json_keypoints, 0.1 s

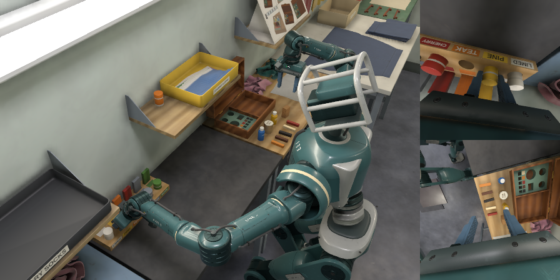R 311 -304 1081, 0 -1 -100, 100 -1 0, 58. L 587 474 849, 57 0 -82, 0 100 0, 32. Base. Camera -134 1045 1958, 40 -65 -65, -85 -52 0
{"right": {"points": [310.5, -303.3, 1201.2, 271.7, -303.7, 1081.1, 349.8, -304.2, 1081.3]}, "left": {"points": [518.3, 473.0, 948.0, 586.7, 499.4, 849.5, 586.8, 447.6, 849.4]}, "base": [0.0, 0.0, 0.000]}

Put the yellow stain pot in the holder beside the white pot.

{"right": {"points": [310.6, -303.2, 1201.2, 271.7, -303.6, 1081.1, 349.9, -304.1, 1081.3]}, "left": {"points": [518.3, 473.0, 948.0, 586.7, 506.9, 849.5, 586.8, 440.1, 849.3]}}
